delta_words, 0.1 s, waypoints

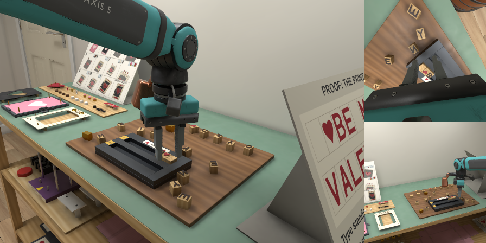R -20 276 513, 0 100 0, -94 0 -35, 33. Camera 351, 1 37 93, 100 -3 0

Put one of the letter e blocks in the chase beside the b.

R right 30 down 5 near 85 cw 40
